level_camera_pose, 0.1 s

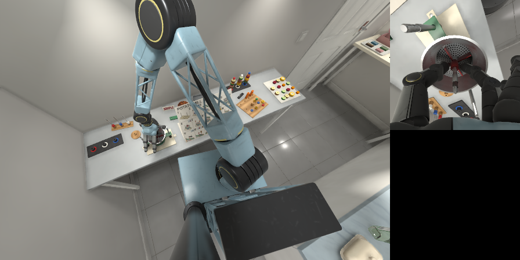R -283 857 391, 0 100 -2, -15 -2 -99, 25, tips 0 -25 176, 30 118 162, 0 23 178, -30 120 161. Base. Camera 983, 0 89 45, 100 0 0
R429714348500600498485498401025t500500500i500500500m500500500r500500500 B500500500

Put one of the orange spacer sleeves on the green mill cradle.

R429714348500600498485498401026i500506496m500501500r500503498
